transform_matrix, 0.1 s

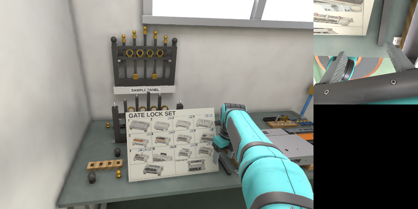R 256 -203 93, -1 -4 -100, -7 -100 4, 76. Base. Camera -70 323 615, 78 -44 -44, -47 -88 3
matrix: 0.998 -0.066 -0.011 0.256 -0.066 -0.997 -0.036 -0.203 -0.009 0.037 -0.999 0.093; gripper: 0.076
base: 0.000 0.000 0.000

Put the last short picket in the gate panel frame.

matrix: 0.944 -0.330 0.001 0.244 -0.330 -0.944 0.000 -0.217 0.001 0.000 -1.000 0.067
